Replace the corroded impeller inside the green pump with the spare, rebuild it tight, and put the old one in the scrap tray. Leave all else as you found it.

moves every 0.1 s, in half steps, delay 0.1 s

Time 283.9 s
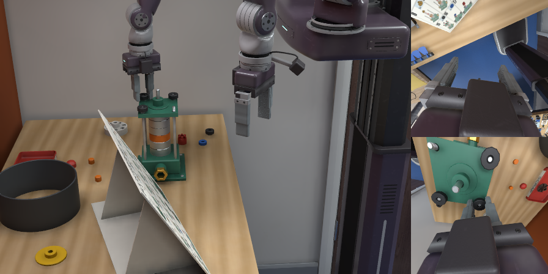C526 R457667648500600500403500476028e496552659 L526640546501600500551500586094e539515556

R500498500498612499500
R500498500498612499500
R500498500498612499500
R500498500498610499500
R499498502498610499500
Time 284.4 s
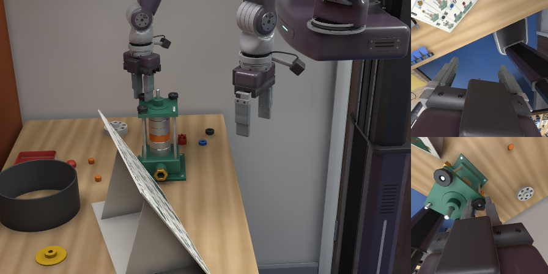C526 R457667648500600500430500571028e496552659 L526640546501600500551500586094e539515556

R499498502498610499500
R499498502498612499500
R499498502499610502500
R499498502499610502500
R497498503499612502500
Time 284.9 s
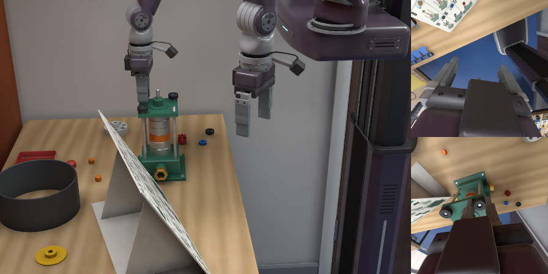C526 R457667648500600500524499597028e496553659 L526640546501600500551500586094e539515556

R497498503499612502500
R497498503499612502500
R497498503499612502500
R499498504499610502500
R499498504499610502500
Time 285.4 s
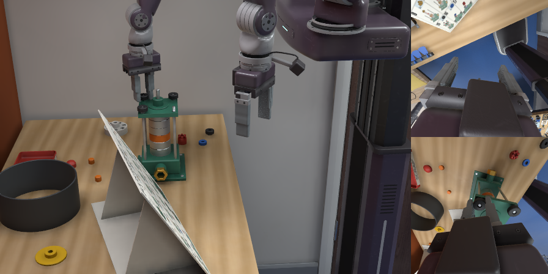C526 R457667647501600500596499529028e496553659 L526640545501600500551500586094e539515556

R499498504499612502500
R499498504499610502500
R501498506500612500500
R501498506500610500500
R502498504500598500510
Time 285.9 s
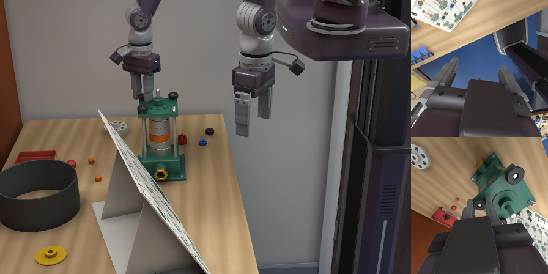C526 R456667648500600500574500433028e496553659 L526640546501600500551500586094e539515556

R502498504500530500509
R502498504500458500500
R503498503500422500500
R504498501500414500500
R503498500500414500500
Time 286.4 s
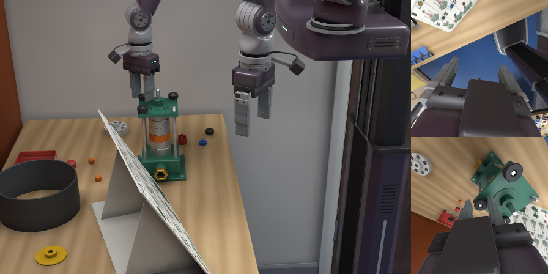C526 R456667648500600500589500455037e496553659 L526640546501600500551500586094e539515556

R502500501500426500483
R500500503500488500500
R500500503499554502500
R500500503499588502500
R500500503500588500500
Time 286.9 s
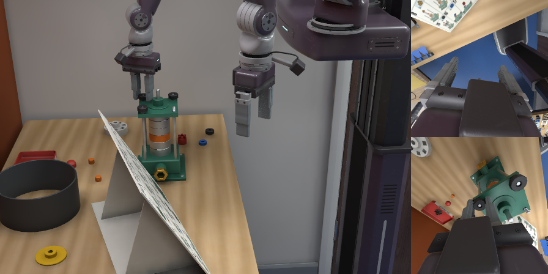C526 R457667648500600500587500450028e496553659 L526640546501600500551500586094e539515556

R500500503500556500500
hold
hold
hold
R500500503500502500511
hold
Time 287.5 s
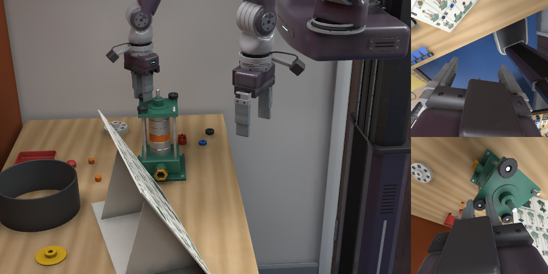C526 R457667648500600500573500431028e496553659 L526640546501600500551500586094e539515556

hold
hold
R503484503
R504462501500496500500
R508452506500490500500
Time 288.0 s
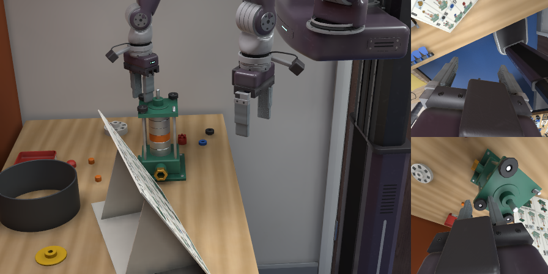C526 R456665648500600500572500431039e496550659 L526640546501600500551500586094e539515556

R516454515500482500500
R532470531500472500509
R549492548500468500500
R561512558500466500500
R563524562500464500500
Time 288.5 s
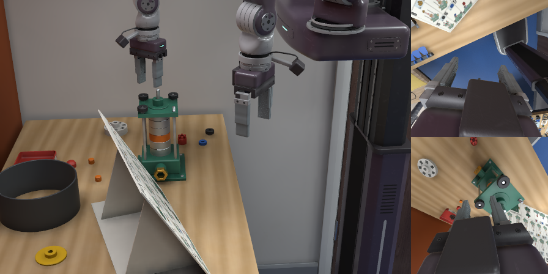C526 R464658655500600500586500449048e500540665 L526640546501600500551500586094e539515556

R563536559501462498500
R558548555503462500500
R557558554503462500500
R555560553500464500500
R555562553500464500500
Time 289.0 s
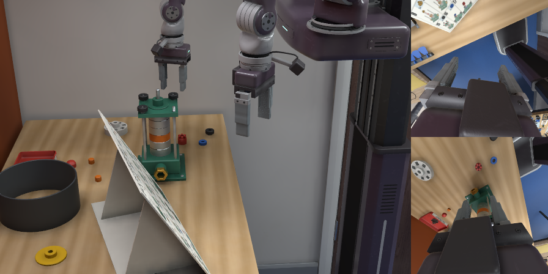C526 R480670670500600500598500482048e499547673 L526640546501600500551500586094e539515556

R555564553500462500500
R554562551500462500500
R554562551500462500500
R554564551500462500500e502560548
R554562551502462501500e499562551
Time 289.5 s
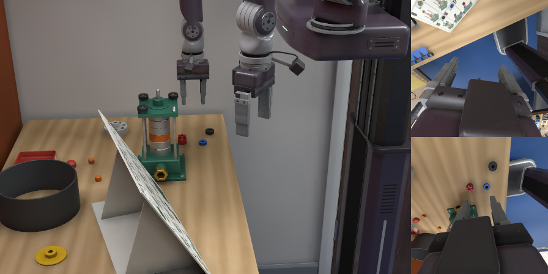C526 R494687683501600499599500516048e497562685 L526640546501600500551500586094e539515556

R549562548502464501500e504564549 Le498500499
R542564540502466501500
R531558528502472501500
R516544515502478501500
R503526505502486501500
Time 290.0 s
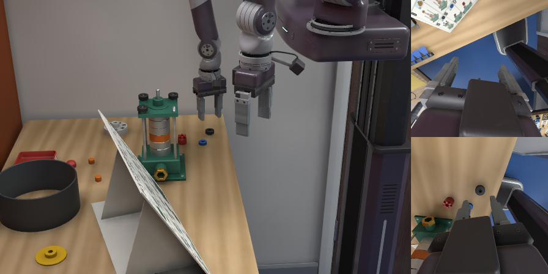C526 R505704693500600500589500545048e499578695 L526640546501600500551500586094e539515556

R502512501
R503504500500498500500
hold
hold
hold
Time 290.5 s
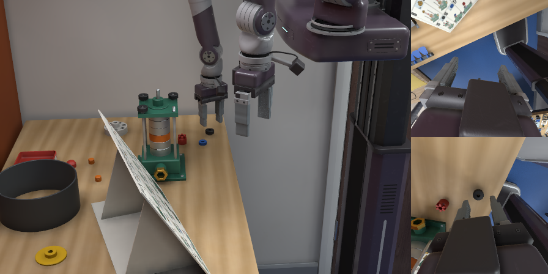C526 R505707693500600500587500549048e499580695 L526640546501600500551500586094e539515556

hold
R500498500
hold
R501500498
R501500498
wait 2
R498510506500500500494
R495524509
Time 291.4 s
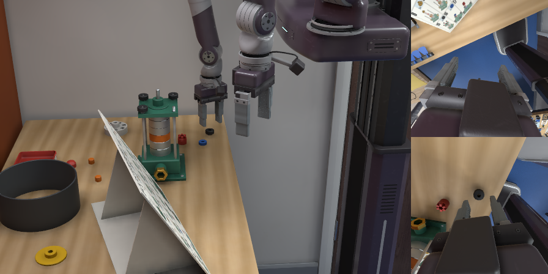C526 R505707693500600500587500549048e499580695 L526640546501600500551500586094e539515556

R498534506
R500534503
R502526501
R502518501
hold
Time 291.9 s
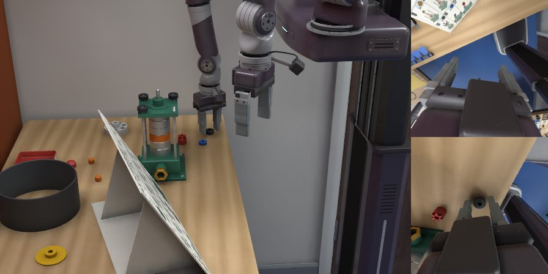C526 R504715694500600500587500549042e500588695 L526640546501600500551500586094e539515556

R500502500
hold
hold
R503498500500500500460
R503498500500500500460
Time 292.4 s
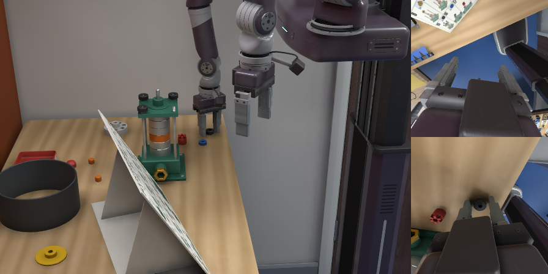C526 R504716694500600500587500549033e500589695 L526640546501600500551500586094e539515556

R502500501500500500467
hold
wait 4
R503476500
R501452498
R499434494500488500500
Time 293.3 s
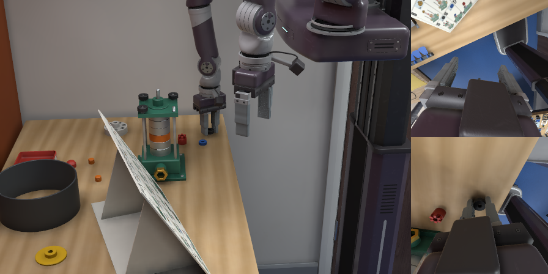C526 R504713694500600500587500549027e500584695 L526640546501600500551500586094e539515556

R498424490500476500500
R495416478500468500500
R489410466498464499500
R486410460500462497500
R487410459500462497500
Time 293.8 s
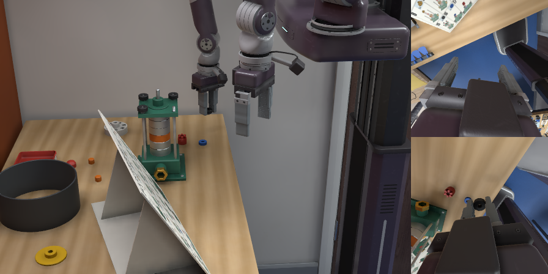C526 R502692689499600500572500569027e499562688 L526640546501600500551500586094e539515556

R487412459498462499500
R486412457498462499500
R484418456498462499500
R481426451500462500500
R479440444500464500500
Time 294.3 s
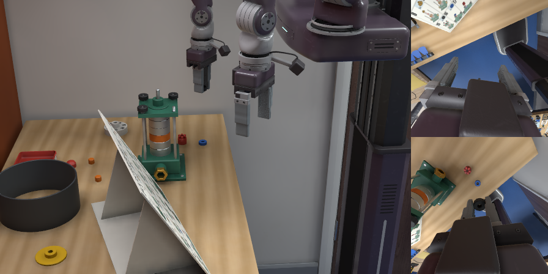C526 R497669678500600500545500589027e504540676 L526640546501600500551500586094e539515556

R478452435500464500500
R474466427498462499500
R472478420498462499500
R467488411498462499500
R467494408500462500500
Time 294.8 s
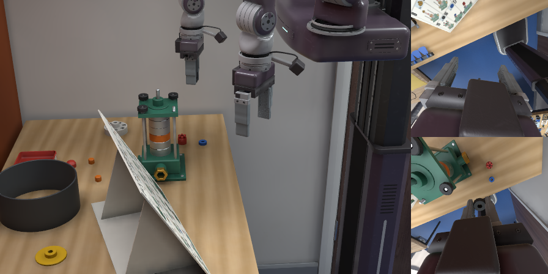C526 R489660659500600500513500599027e506534662 L526640546501600500551500586094e539515556

R467496408499462502500
R467498408497462500500
R467498411497464500500
R469498418497466500500
R477498437499474502500
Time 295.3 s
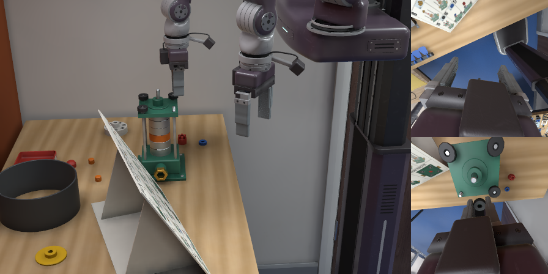C526 R480659636500600500479500598027e507539648 L526640546501600500551500586094e539515556

R486498457500482500500
R492498478
R498498493497496500500
R500498500
hold
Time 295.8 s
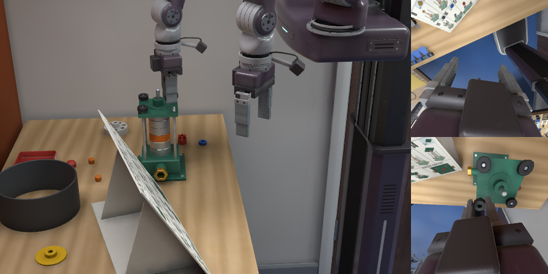C526 R476659627500600500468500595027e507541645 L526640546501600500551500586094e539515556

hold
hold
hold
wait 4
R511506506
R519512508
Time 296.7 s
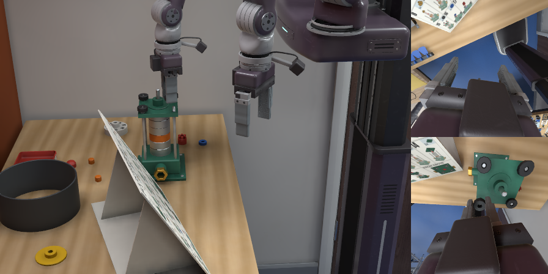C526 R477660628500600500468500595027e507541645 L526640546501600500551500586094e539515556

R516514505
R507512504
R503514503
R500514503
R500514503
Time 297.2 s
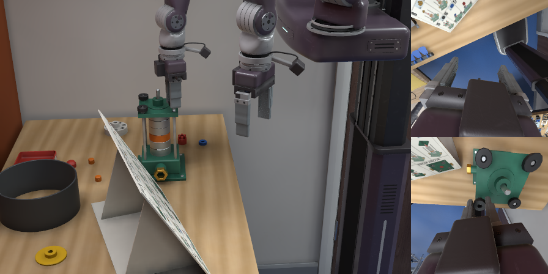C526 R479664628500600500468500595027e506544644 L526640546501600500551500586094e539515556

R500514503
hold
hold
hold
hold
R499500502500542500500
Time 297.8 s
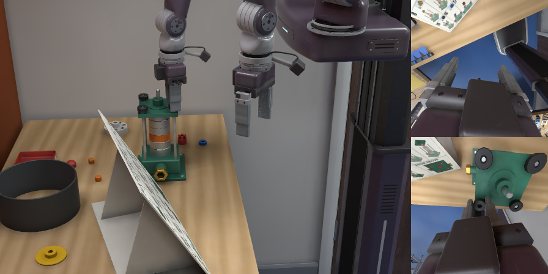C526 R479666628500600500468500595027e506546644 L526640546501600500551500586094e539515556

R499500502500584500500
R499500502500602500500
R499500502500604500500
R499500502500604500500
R500500500500606500500
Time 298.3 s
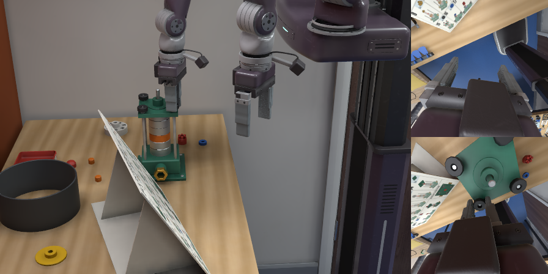C526 R479666628500600500543500590027e506546644 L526640546501600500551500586094e539515556

R500500500500606500500
R500500500500604500500
R499500502500604500500
R499500502500606500500
R499500502500606500500
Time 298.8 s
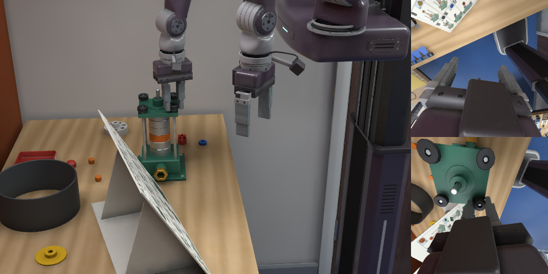C526 R479666628500600500599500517027e506546644 L526640546501600500551500586094e539515556

R499500502500606500500
R499500502499604502500
R499500502499590502510
R499500502500516500500
R502500501500438500500
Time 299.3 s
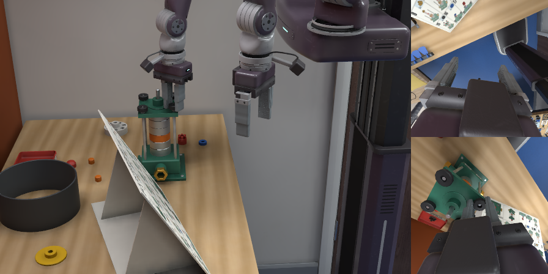C526 R479666628500600500578500438037e506546644 L526640546501600500551500586094e539515556

R502498501500398500500
R503498503500388500500
R503498503500388500500
R503498503500388500500
R502498501500390500500
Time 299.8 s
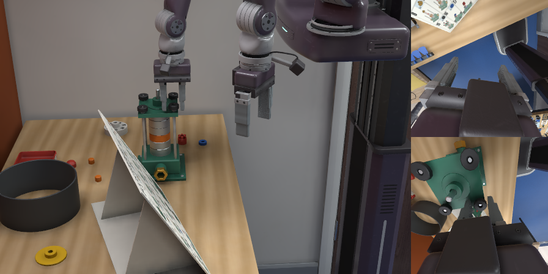C526 R479666628500600501597500526037e506546644 L526640546501600500551500586094e539515556

R502498501500390500500
R502500501500388500500
R502500501500390500500
R503498503500388500500
R502498504500388500500
